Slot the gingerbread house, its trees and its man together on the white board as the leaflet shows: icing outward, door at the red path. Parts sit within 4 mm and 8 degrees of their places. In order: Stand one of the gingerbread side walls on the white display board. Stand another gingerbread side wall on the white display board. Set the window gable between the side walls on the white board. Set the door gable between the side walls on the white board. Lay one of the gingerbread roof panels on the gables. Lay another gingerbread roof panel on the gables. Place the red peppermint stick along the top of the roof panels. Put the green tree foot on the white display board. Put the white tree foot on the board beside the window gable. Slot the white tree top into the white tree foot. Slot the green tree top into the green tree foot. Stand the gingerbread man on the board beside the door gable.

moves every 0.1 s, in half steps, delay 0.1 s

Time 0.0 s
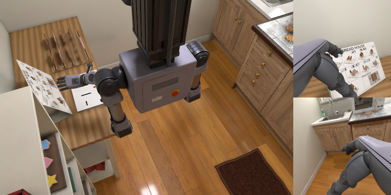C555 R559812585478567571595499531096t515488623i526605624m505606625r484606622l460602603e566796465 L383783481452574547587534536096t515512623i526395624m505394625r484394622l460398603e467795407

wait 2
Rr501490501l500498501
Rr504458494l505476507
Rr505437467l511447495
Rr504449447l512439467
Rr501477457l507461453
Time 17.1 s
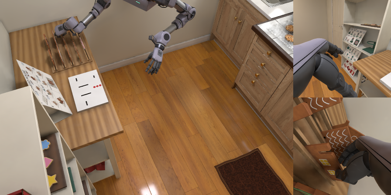C555 R321838648476581554409500459013t516534623i522561624m505562624r489540565l473538559e413786688 L499797523438572469482525595096t515512623i526395624m505394625r484394622l460398603e573768626

R500514500t501514495i499492498m500492497r500500499l500500499
R500504500t499499501i500501500m500499500r500501500l500500501
Rt500505499i500497499m500497499r500501499l500501500
Rt499493502i500505501m500504502r500500501l500500501
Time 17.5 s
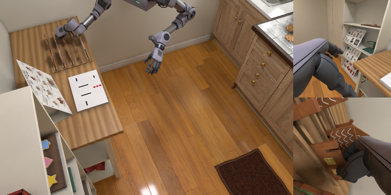C555 R322840648475580555409500459007t515536623i521558624m505559624r489540565l473538559e415787686 L499797523438572469482525595096t515512623i526395624m505394625r484394622l460398603e573768626

Ri500503501r500500501
Rt500494502
Rt500502501i500498501m500497501
Rt500505500i500496500m500495500
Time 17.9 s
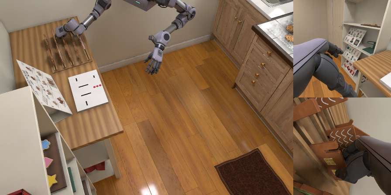C555 R321840648475580555409500459016t515531625i522562625m505562625r489540566l473538559e414787686 L499797523438572469482525595096t515512623i526395624m505394625r484394622l460398603e573768626

Rt500507500i499494500m500495500
Rt500506500i499494500m500494500
Rt500503500i499495500m500495500
Rm500498499
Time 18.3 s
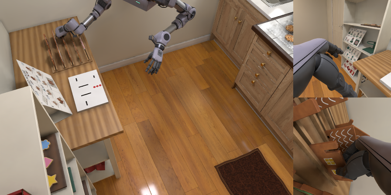C555 R322840648475580555409500459005t515536625i521556626m505556626r489540566l473538559e414787686 L499797523438572469482525595096t515512623i526395624m505394625r484394622l460398603e573768626

Rt501510496i500497498m500497497r500500499
Rt502517494i500495497m500495496r500500497l500500498
Rt503520492i499492496m500492495
Rm500491496r500500497l500500497
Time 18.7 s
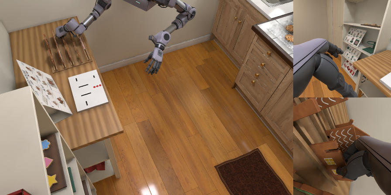C555 R322840648475580555409500459003t514538624i521555625m505556625r489540564l473538558e414787686 L499797523438572469482525595096t515512623i526395624m505394625r484394622l460398603e573768626

Rt502517494r500500497
Rl500500498
Rr500500497l500500498
hold
R500490500r500501497l500501498
R500474500
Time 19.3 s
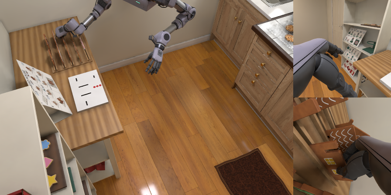C555 R322840648475580555409500459002t514538624i521555625m505556625r489540559l473538555e414787686 L499797523438572469482525595096t515512623i526395624m505394625r484394622l460398603e573768626

R498456500t503517494r500501498l500501498
R498440500
R503430493500496500500r500501499l500501498
R509424480500492500500
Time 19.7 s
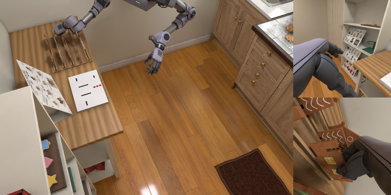C555 R321831648475580554409499459002t515538624i521555625m505555625r488541557l473539552e412784690 L499797523438572469482525595096t515512623i526395624m505394625r484394622l460398603e573768626

R518432461500484498500
R527458441500474498500
R535476429500468500500
R536478425500466500500
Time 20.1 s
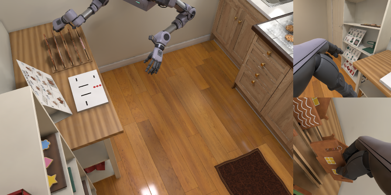C555 R325818640468580550415500447002t515538624i521555625m505555625r488542556l472539551e411783692 L499797523438572469482525595096t515512623i526395624m505394625r484394622l460398603e573768626

R534476425500466500500
R532478426500466500500
R533480428500468500500
R533478428500468498500
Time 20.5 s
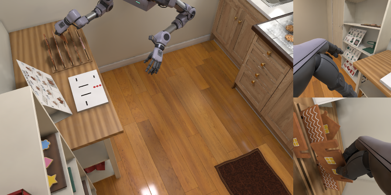C555 R332813623456580541432500427002t515538624i521555625m505555625r488542556l472539551e419790682 L499797523438572469482526595096t515512623i526395624m505394625r484394622l460398603e573768626

R533478428498466498500
R533478428498466500500
R533478428500466500500
R533478428500466498500
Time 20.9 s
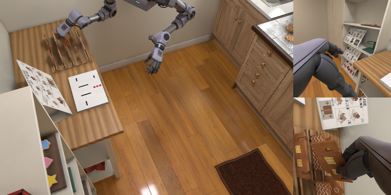C555 R339808606447580528452500412002t515538624i521555625m505555625r488542556l472539551e427794669 L499797523438572469482526595096t515512623i526395624m505394625r484394622l460398603e573768626

R531478432500468498500
R528480437500470500500
R524484447498476500500
R516488463498482498500
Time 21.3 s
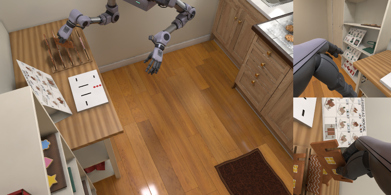C555 R346803590442580515475500403002t515538624i521555625m505555625r488542556l472539551e432796655 L499797523438572469482526595096t515512623i526395624m505394625r484394622l460398603e573768626

R509494478500490498500
hold
hold
hold
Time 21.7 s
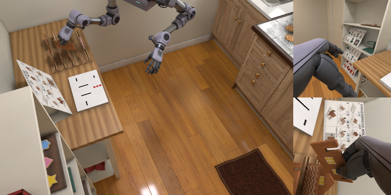C555 R348802585442581510483500401002t515538624i521555625m505555625r488542556l472539551e433796650 L499797522438572469482525595096t515512623i526395624m505394625r484394622l460398603e573768626

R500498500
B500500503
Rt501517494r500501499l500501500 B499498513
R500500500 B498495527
